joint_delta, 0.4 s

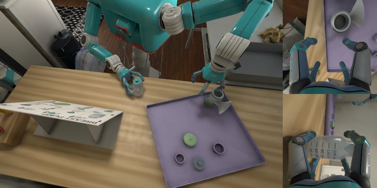R joints 53 0 -66 86 32 -18 58, 357 277 50, 16 98 -15, 72 -1 69, 92, tips 0 -53 123, 53 0 123, 0 53 123, -53 0 123. L joints 78 141 -80 124 -67 82 96, 212 559 157, 0 0 -100, -11 99 0, 85, tips 0 50 123, 49 0 123, 0 -49 123, -50 0 124. Torso joints 324. Base. Camera 629 558 663, -36 -33 -87, -63 77 -3

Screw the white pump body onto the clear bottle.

R500500500500500501500501t500500500i500500500m500501500r500500499 L472535450399509484511501t500499500i500500500m500500500r500500500 B500500500
